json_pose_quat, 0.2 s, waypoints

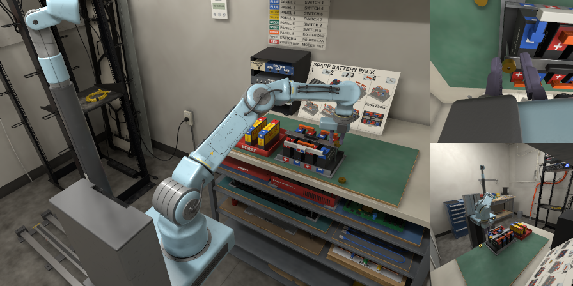R 666 -275 165, 0 -1 -100, -27 96 0, 25. Base. Camera -374 -536 836, 64 54 -54, 60 -80 -9
{"arm": {"position": [0.666, -0.275, 0.165], "rotation": [0.002, 0.139, -0.990, 0.002], "gripper": 0.025}, "base": [0.000, 0.000, 0.000]}

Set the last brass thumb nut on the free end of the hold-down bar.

{"arm": {"position": [0.658, -0.279, 0.163], "rotation": [0.003, 0.347, -0.938, 0.002]}}
